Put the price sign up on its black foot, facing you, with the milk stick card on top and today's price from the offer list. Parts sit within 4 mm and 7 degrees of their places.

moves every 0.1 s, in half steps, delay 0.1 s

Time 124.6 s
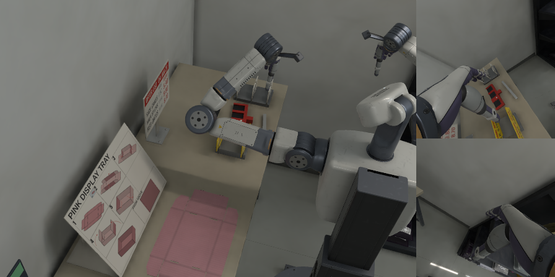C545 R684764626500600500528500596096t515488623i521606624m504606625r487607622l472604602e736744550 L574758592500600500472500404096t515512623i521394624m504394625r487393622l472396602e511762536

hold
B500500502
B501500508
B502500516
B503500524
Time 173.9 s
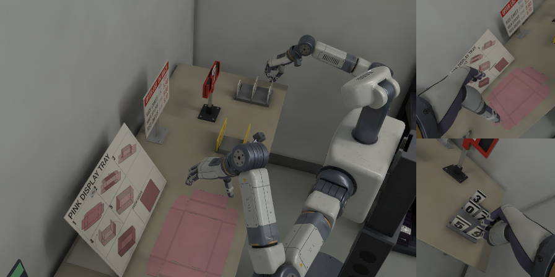C545 R592814669496600501403496525000t515539624i525553625m506553625r490540560l479539555e692784634 L519758463500600500586500449096t515512623i521394624m504394625r487393622l472396602e557762388

R495390496
R480392484501500498500r500501497l500501498
R455406463
R430428443504500498500
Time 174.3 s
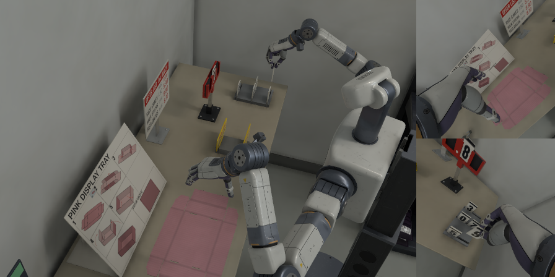C545 R589794665496600502403496525000t515539624i525552625m506553625r490541557l479540552e682785637 L519758463500600500586500449096t515512623i521394624m504394625r487393622l472396602e557762388

R415442433504500498500r500501499l500501499
R409450428506500499500
R409452425506500499500
R409452425506500499500m500493497r499501499l500501499
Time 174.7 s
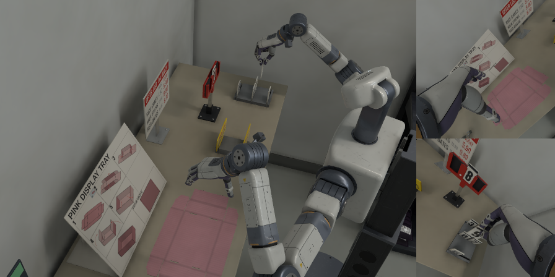C545 R574784654497600505403496525000t515539624i525552625m506553625r490542557l478541552e666787639 L519758463500600500586500449096t515512623i521394624m504394625r487393622l472396602e557762388

R410454427506500499500
R409454428506500499500
R409454425506500499500
R410454427506502499500
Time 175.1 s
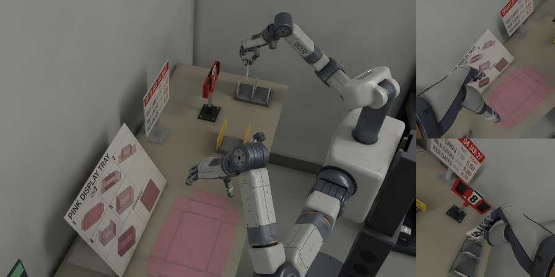C545 R556775640498600508403496525000t515539624i525552625m507554625r490542556l478542551e644784638 L519758463500600500586500449096t515512623i521394624m504394625r487393622l472396602e557762388

R410454427506502499500
R410454427506500499500
R410454427504500498500
R405460436504500498500
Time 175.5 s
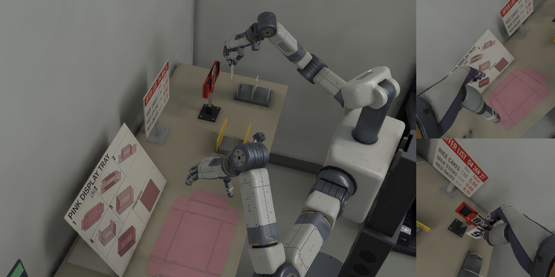C545 R537765624499599512403496525000t515539624i525552625m507554625r490542556l478542551e618774630 L519758463500600500586500449096t515512623i521394624m504394625r487393622l472396602e557762388

R399468453506500499500
R411490476
R439518496
R469532506
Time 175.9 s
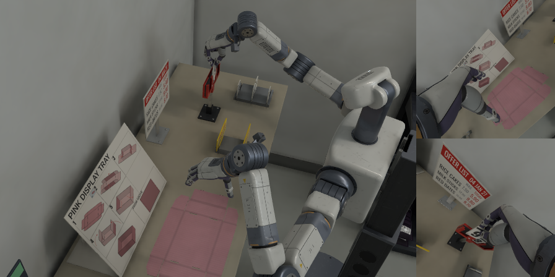C545 R521761617500599515403496525000t515539624i525552625m507554625r490542556l478542551e606767622 L518759463500600500586500449096t515512623i521394624m504394625r487393622l472396602e557762388

R489524507
R497508503
Rt503516494r500501500
hold
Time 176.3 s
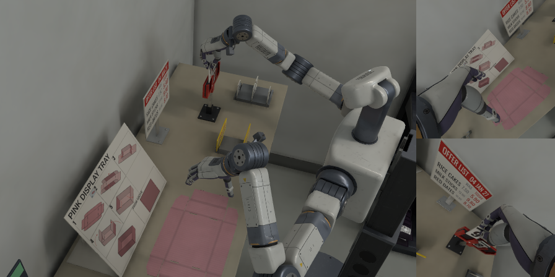C545 R518765618500599515403496525000t516539624i525552625m507554625r490543556l478542551e605769621 L519758463500600500586500449096t515512623i521394624m504394625r487393622l472396602e557762388

hold
hold
hold
hold
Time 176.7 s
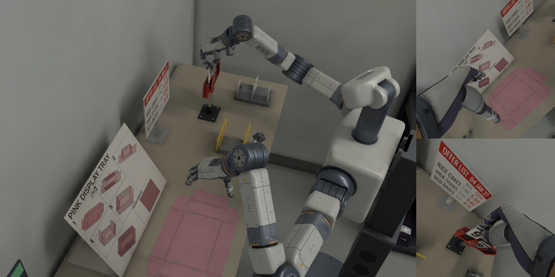C545 R518765618499599515403496525000t516539624i525552625m507554625r490543556l478542551e605769621 L519758463500600500586500449096t515512623i521394624m504394625r487393622l472396602e557762388

hold
R500500500502504501500
R500500500502508501500
R500502500503510503500
R500502500502510504500
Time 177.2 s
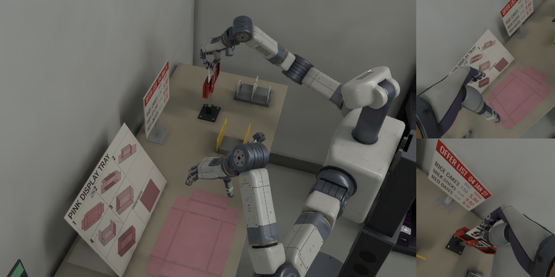C545 R518765618499599516405494529000t516539624i525552625m507554625r490543556l478542551e605769621 L519758463500600500586500449096t515512623i521394624m504394625r487393622l472396602e557762388

R500506500
R500508500502504501500
R500510500
R500510500
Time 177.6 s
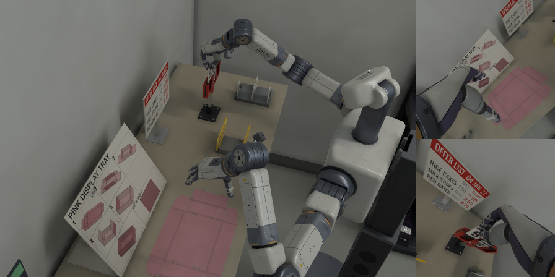C545 R518767618498599517406493532000t516539624i525552625m507554625r490543556l478542551e605770621 L519758463500600500586500449096t515512623i521394624m504394625r487393622l472396602e557762388

R500508497
R498506496497500500500
R499508502492500501500
R502510510486500504500
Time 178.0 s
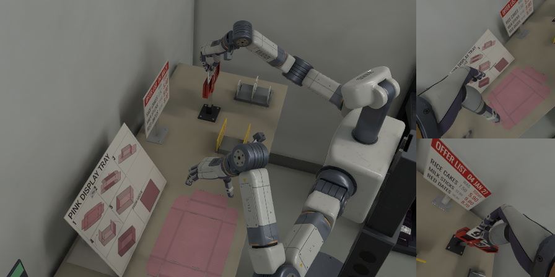C545 R518768618498599515406493532000t516539624i525552625m507554625r490543556l478542551e606772621 L519758463500600500586500449096t515512623i521394624m504394625r487393622l472396602e557762388

R504508511489500504500t504516494i497490496m499492496
hold
hold
hold
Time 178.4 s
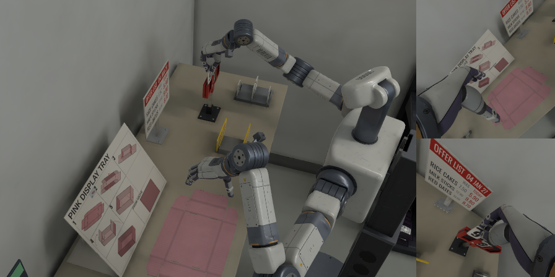C545 R519769619496599510406493533000t516539624i525552625m506553625r490543556l478542551e607773622 L519758463500600500586500449096t515512623i521394624m504394625r487393622l472396602e557762388

R499516502497500500500
R501530506494500501500e514518509
R502544507493500502500
R502542507493498502500
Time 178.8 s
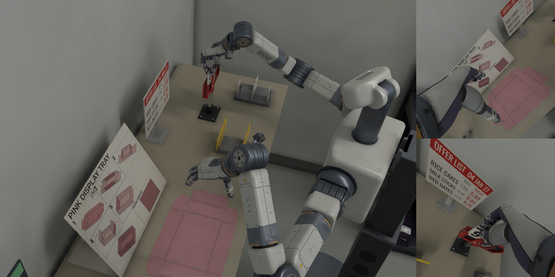C545 R519774620496600508406493533000t516539624i525552625m506553625r490543556l478542551e609776623 L519758463500600500586500449096t515512623i521394624m504394625r487393622l472396602e557762388

R502542504493498502500
R501538506494500501500t502512496i497492497m499495497
R500526503t501504499i499497499m500498499
R499512502497500500500t500499500i500501500m500501500
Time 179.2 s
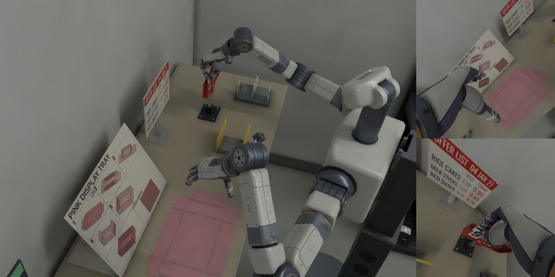C545 R519781621495600504406494533000t516539624i524553626m506553625r490543556l478542551e611781624 L519758463500600500586500449096t515512623i521394624m504394625r487393622l472396602e557762388

Rt500497500i501503500m500503500
Rt500496500i501506500m500505500
Rt500493500i500509500m500508500r500498504l501498503
Rt500496500i499507500m500506500r500499503l501497504
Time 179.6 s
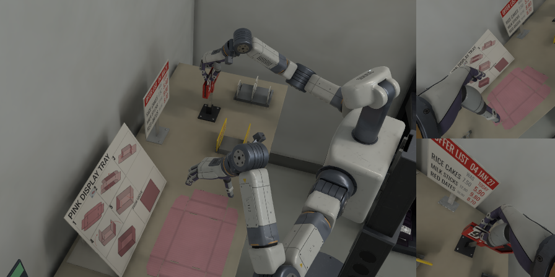C545 R519781621495600503406494533011t516533624i525559626m506559625r490543557l478542551e611782624 L519758463500600500586500449096t515512623i521394624m504394625r487393622l472396602e557762388

Rt499498500r500498506l500499504
Rr500500504l500499502
R501488498r500500504l500500502
R503466500r500500502
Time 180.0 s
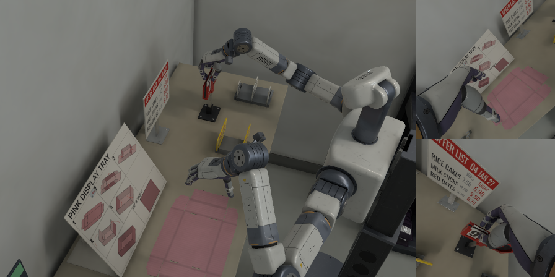C545 R519781621495600503406494533016t515531624i524563626m506562625r490541563l478540556e611781624 L519758463500600500586500449096t515512623i521394624m504394625r487393622l472396602e557762388

R524456502r500500502l501500502
R562462507r500500502
R594482518500498500500l500500502
R610504530r500499501l500500502
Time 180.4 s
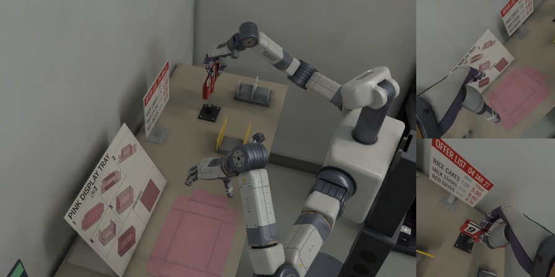C545 R528774622494600503406494532016t515531624i524563626m506562625r490541565l478539558e616780628 L518759463500600500586500449096t515512623i521394624m504394625r487393622l472396602e557762388

R605526545498496499500r500499501
R590548558
R574562568498496496500e600536530
R567570573500496497500
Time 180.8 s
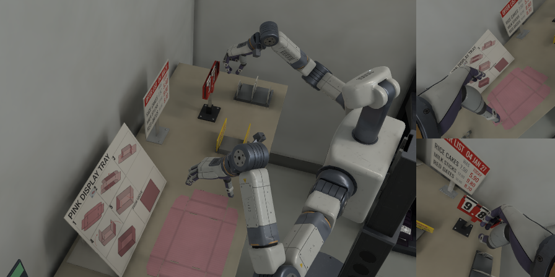C545 R545780630495600503405494531016t515531624i524563626m506562625r490540566l478539559e630786634 L519758463500600500586500449096t515512623i521394624m504394625r487393622l472396602e557762388

R566570574500496497500
R566570574498496499500
R564570573498496499500
R566572574498496499500
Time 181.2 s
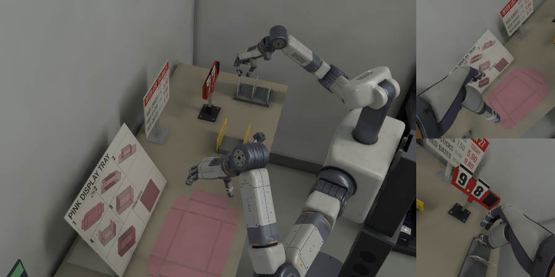C545 R557793644496600502404496528016t515531624i524563626m506562625r490540566l478539559e649792637 L519758463500600500586500449096t515512623i521394624m504394625r487393622l472396602e557762388

R562572569500496500500
R555572563500496500500
R543572548
R526566529
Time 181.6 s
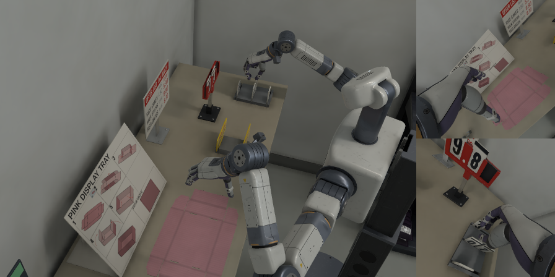C545 R569808657496600501403496525016t515531624i524563626m506562625r490540566l478539559e666795637 L519758463500600500586500449096t515512623i521394624m504394625r487393622l472396602e557762388

R511550512
R502528504
hold
R500502500
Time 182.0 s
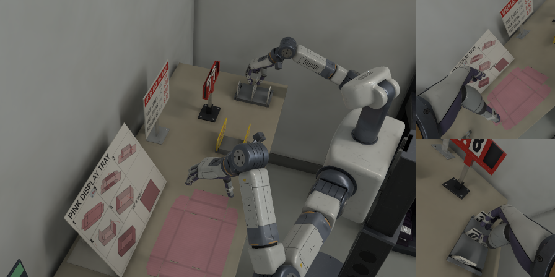C545 R571816660496600501403496525016t515531624i524563626m506562625r490540566l478539559e672797636 L519758463500600500586500449096t515512623i521394624m504394625r487393622l472396602e557762388

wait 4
R500508500
R500518500
R500528500
R500528500t500505500i500494500m500496500
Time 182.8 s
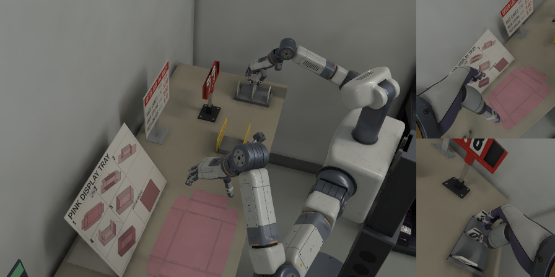C545 R571818660496600501403496525016t515531624i524563626m506562625r490540566l478539559e672797636 L519758463500600500586500449096t515512623i521394624m504394625r487393622l472396602e557762388

R500524500
R500514500t500505500i500494500m500496500
Rt500505500i500494500m500496500
R500502500t500504500i500494500m500496500
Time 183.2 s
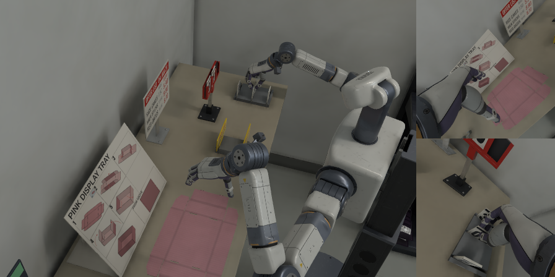C545 R571822660496600501403496525006t515537624i524556626m506558625r490540566l478539559e673798635 L519758463500600500586500449096t515512623i521394624m504394625r487393622l472396602e557762388

Rt500505500i499495499m500496500
Rt500500499i499499499m500495500
Rt500502499i499498499m500498500
Rt501510497i499494498m500498499r500500499
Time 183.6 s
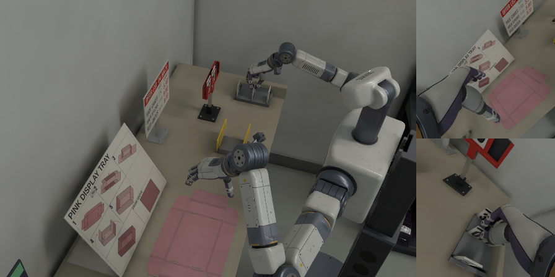C545 R571822660496600501403496525002t515537625i524554626m506553626r490540566l478539559e673798635 L519758463500600500586500449096t515512623i521394624m504394625r487393622l472396602e557762388

Rt502517494i498491497m499497497r500500497l501500498
R500492500t502521493i497489496m499494496
R500474500t502519493m499493496r500500497l501501497
R500448500500498500500r500500497
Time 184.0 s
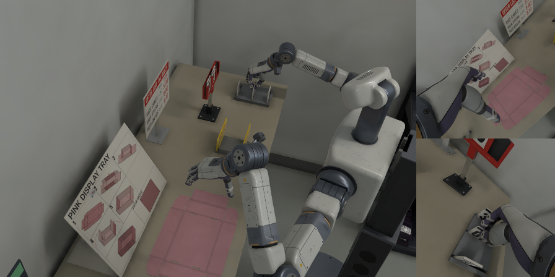C545 R571822660496600501403496525000t515540624i524554626m506554625r490540563l479540557e673798635 L519758463500600500586500449096t515512623i521394624m504394625r487393622l472396602e557762388

R500422500r500500497l500500498
R500404500r500500497l500500498
R496386499
R482386490501500498500r500501497l500501498
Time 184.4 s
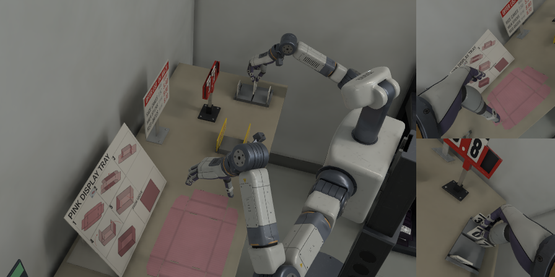C545 R571806660496600501403496525000t515540624i524553626m506554625r490540560l479540555e667793638 L519758463500600500586500449096t515512623i521394624m504394625r487393622l472396602e557762388

R458392476504500498500
R435404465508502496500t502518493r500501498l500501498
R419410457513502497500
R414418453514502496500
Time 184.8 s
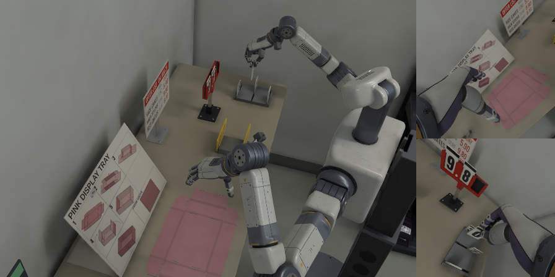C545 R563786656498600505403497525000t514540624i524553626m506554625r490541557l478541552e649786639 L519758463500600500586500449096t515512623i521394624m504394625r487393622l472396602e557762388

R413420452513500497500r500501499l500500499
R414420453513500497500
R413420452513500497500
R409428459513502497500
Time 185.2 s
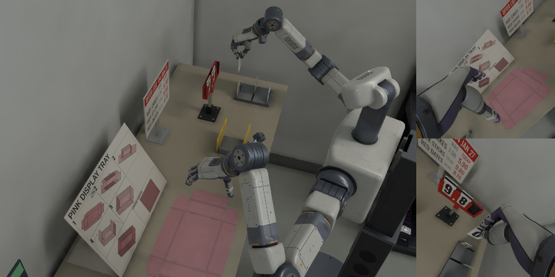C545 R548772648500599512403496525000t514540624i524553626m506554625r490542556l478541551e633779636 L519758463500600500586500449096t515512623i521394624m504394625r487393622l472396602e557762388

R402442471510502498500
R414474489507500498500
R439512502
R467530509
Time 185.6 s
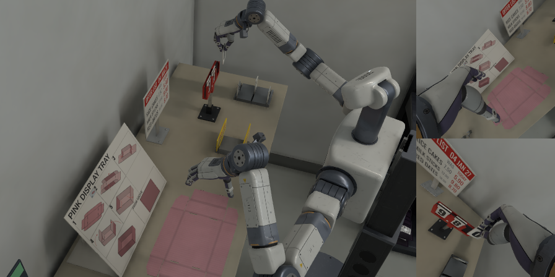C545 R530760642502598519403497526000t514540624i524553626m506554625r490542556l478541551e615767628 L519759463500600500586500449096t515512623i521394624m504394625r487393622l472396602e557762388

R488524508
hold
hold
hold
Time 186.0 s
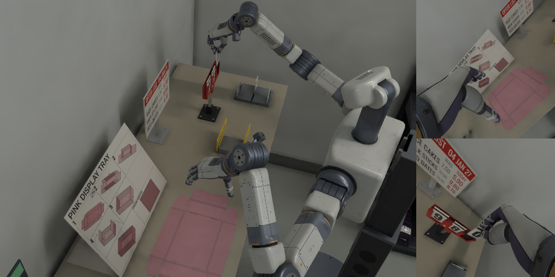C545 R526765643502598519403497525000t514540624i524553626m506554625r490542556l478541551e613768627 L519758464500600500586500449096t515512623i521394624m504394625r487393622l472396602e557762388

hold
hold
hold
R500500500
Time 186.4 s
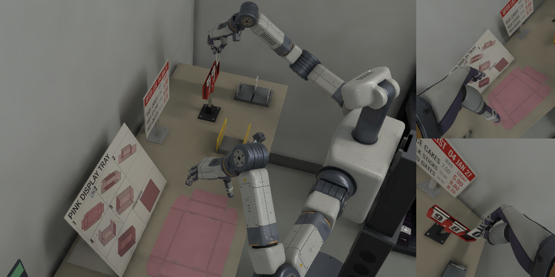C545 R526764643502598519403497525000t514540624i524553626m506554625r490542556l478541551e613768627 L519758463500600500586500449096t515512623i521394624m504394625r487393622l472396602e557762388

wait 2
R498502499500504503500
R500502500499506504500
R500502500498508506500
R500502500498508506500
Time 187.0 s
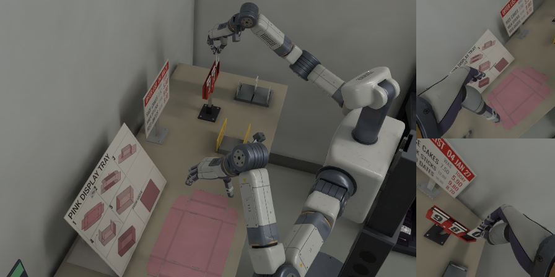C545 R526765643500598519404495528000t514540624i524553626m506554625r490542556l478541551e614769627 L519759463500600500586500449096t515512623i521394624m504394625r487393622l472396602e557762388

R498506499
R500508500
R499510502
R500510500
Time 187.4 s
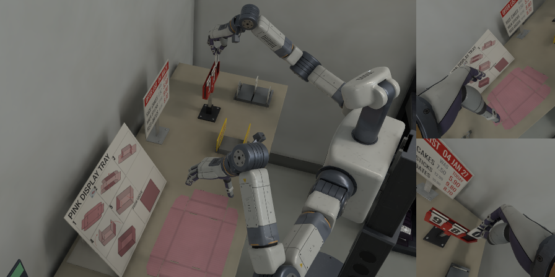C545 R526766643499598518405493531000t514540624i524553626m506554625r490542556l478541551e614770628 L519758463500600500586500449096t515512623i521394624m504394625r487393622l472396602e557762388

R500508497
R499506494497500500500t501517494r499501499
R500508503492500501500
R502510510486500504500
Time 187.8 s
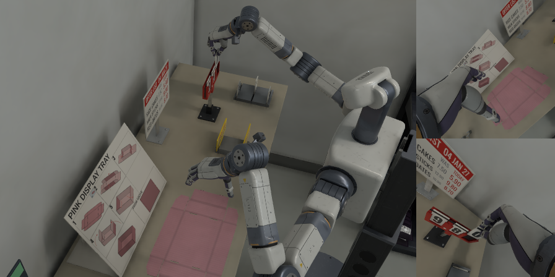C545 R526767643499599517405493531000t514540625i524553626m506554625r490543556l478541551e614772628 L519758463500600500586500449096t515512623i521394624m504394625r487393622l472396602e557762388

R504510511
hold
hold
R500498500
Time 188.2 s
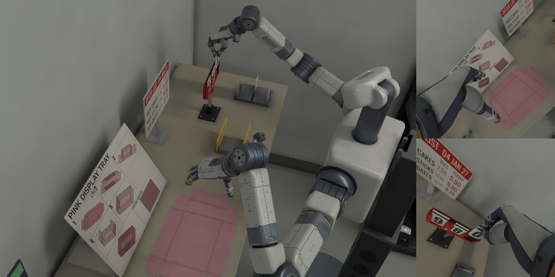C545 R526769644497599512405493531000t514540625i524553626m506554625r490543556l478542551e615773628 L519758464500600500586500449096t515512623i521394624m504394625r487393622l472396602e557762388

hold
hold
R501516506494502501500e511502506
R502532510490502502500e514514509
